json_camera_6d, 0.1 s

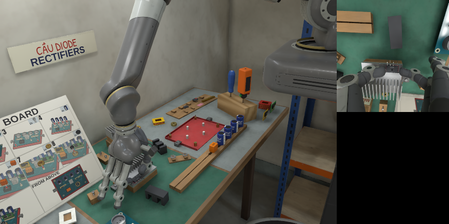R -101 204 804, 9 88 47, -63 41 -66, 31, tips 0 -29 157, 30 101 174, 0 25 160, -30 109 169. Base. Camera 570, -7 -89 -44
{"arm": {"position": [-0.101, 0.204, 0.804], "rotation": [0.771, 0.238, -0.590, -0.630, 0.413, -0.657], "gripper": 0.031, "thumb": [0.000, -0.029, 0.157], "index": [0.030, 0.101, 0.174], "middle": [0.000, 0.025, 0.160], "ring": [-0.030, 0.109, 0.169]}, "base": [0.000, 0.000, 0.000]}

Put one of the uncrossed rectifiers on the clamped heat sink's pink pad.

{"arm": {"position": [-0.101, 0.202, 0.803], "rotation": [0.771, 0.238, -0.591, -0.631, 0.409, -0.659], "gripper": 0.034, "thumb": [0.000, -0.032, 0.159], "index": [0.030, 0.100, 0.174], "middle": [0.000, 0.025, 0.160], "ring": [-0.030, 0.110, 0.170]}, "base": [0.000, 0.000, 0.000]}
